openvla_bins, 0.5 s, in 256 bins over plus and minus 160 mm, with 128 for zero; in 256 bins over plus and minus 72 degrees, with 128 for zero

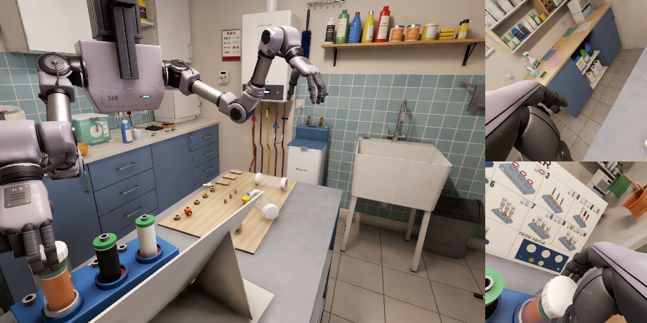R -362 171 459, -3 95 32, 58 28 -76, 60, tips 15 9 125, 24 84 126, 5 84 125, -11 40 66, -27 38 59. L 202 -215 842, -1 94 33, -61 -27 75, 96, tips 15 12 123, 26 -105 124, 5 -106 125, -16 -106 122, -40 -102 103. Base. Camera 496, 1 -94 -33

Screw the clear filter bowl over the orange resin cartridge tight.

128 127 130 130 43 98 138 128 132 128 128 124 128 128 124 128 128 128 128 128 128 128 128 128 128 128 128 128 255 128 128 128 128 128 128 128 128 128 128 128 128 128 128 128 128 128 128
